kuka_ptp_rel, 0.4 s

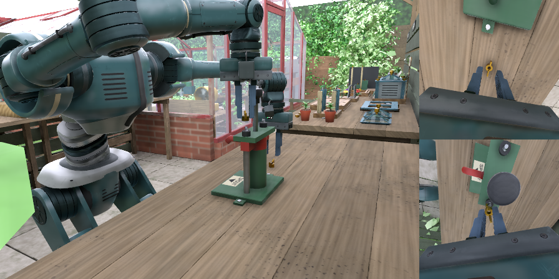R joints 104 7 -87 84 -76 96 -39, 431 38 1009, 0 -1 -100, 89 46 0, 16. L joints 86 65 -94 113 -93 81 -42, 412 278 852, 1 -5 -100, -100 2 -1, 28. Torso joints 332. Base. Camera 711 -589 1118, -50 83 -24, 86 51 -4

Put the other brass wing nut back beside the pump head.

R: PTP_REL {A1 -0.67, A2 0.20, A3 -0.23, A4 0.70, A5 -0.69, A6 -1.03, A7 -0.50}
R: GRIP(0.0)
L: PTP_REL {A1 -0.75, A2 -0.47, A3 -0.69, A4 0.23, A5 -2.12, A6 0.05, A7 0.64}
